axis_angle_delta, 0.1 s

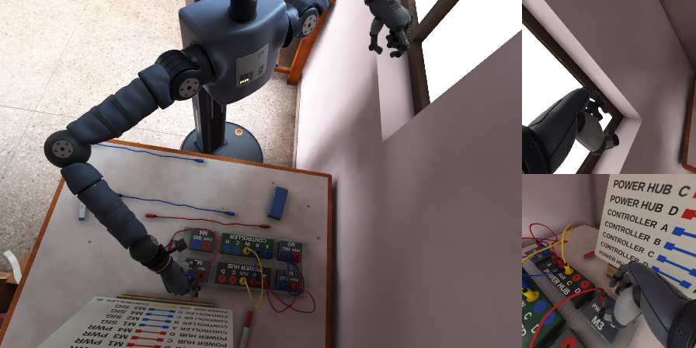R 516 -486 82, 23 50 -84, 91 -42 0, 11, tips 18 28 106, 18 66 107, 6 44 74, -10 40 66, -21 40 59. L 387 212 537, 50 0 -87, -87 0 -50, 12, tips 17 -28 106, 17 -66 108, 6 -43 74, -10 -40 66, -21 -39 60. Base. Camera 552 -450 1044, -19 34 -92, 62 77 16

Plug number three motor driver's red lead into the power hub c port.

right position: -1.0 -0.7 3.3; rotation: -0.76 0.30 0.57 6.7; gripper: 1.1; thumb: 0.0 0.0 0.0; index: 0.0 0.0 0.0; middle: 0.0 0.0 0.0; ring: 0.0 0.0 -0.1; little: 0.0 0.0 0.0
left position: 0.0 0.0 0.0; rotation: -0.09 -1.00 -0.02 0.1; gripper: 1.2; thumb: 0.0 0.0 0.0; index: 0.0 0.0 0.0; middle: 0.0 0.0 0.0; ring: 0.0 0.0 0.0; little: 0.0 0.0 0.1
base: 0.0 0.0 0.0
